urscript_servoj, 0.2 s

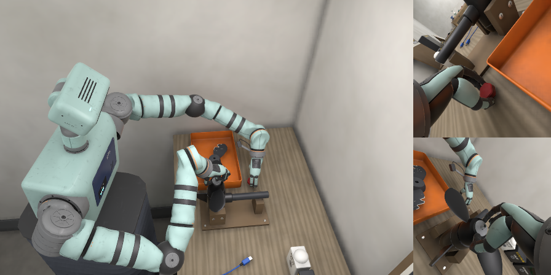R joints 70 12 -47 105 76 -125 96, 452 93 204, 0 0 -100, 90 44 0, 19, tips 14 18 91, 14 60 92, 6 38 53. L joints 72 47 -82 45 -64 73 68, 590 258 17, 0 0 -100, -8 100 0, 29, tips 13 -18 104, 18 -61 105, 3 -58 105. Torso joints 236. Base. Camera 506 -591 1139, -9 69 -72, 99 13 0
servoj([1.2263, 0.2122, -0.8189, 1.8310, 1.3236, -2.1737, 1.6764]) # right
rq_move(195) # right
set_thumb([0.014, 0.018, 0.091]) # right
set_index([0.014, 0.060, 0.092]) # right
set_middle([0.006, 0.038, 0.053]) # right
servoj([1.2607, 0.8214, -1.4312, 0.7872, -1.1235, 1.2714, 1.1817]) # left
rq_move(164) # left
set_thumb([0.013, -0.018, 0.104]) # left
set_index([0.018, -0.061, 0.105]) # left
set_middle([0.003, -0.058, 0.105]) # left
set_torso([0.236])
set_base([0.000, 0.000, 0.0000])

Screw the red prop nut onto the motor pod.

servoj([1.2296, 0.2125, -0.8170, 1.8305, 1.3280, -2.1763, 1.6780]) # right
rq_move(164) # right
set_thumb([0.013, 0.010, 0.091]) # right
set_index([0.013, 0.069, 0.092]) # right
set_middle([0.006, 0.038, 0.056]) # right
servoj([1.2609, 0.8219, -1.4312, 0.7883, -1.1236, 1.2710, 1.1823]) # left
rq_move(209) # left
set_thumb([0.013, -0.019, 0.104]) # left
set_index([0.018, -0.058, 0.105]) # left
set_middle([0.004, -0.055, 0.105]) # left
set_base([0.000, 0.000, -0.0004])
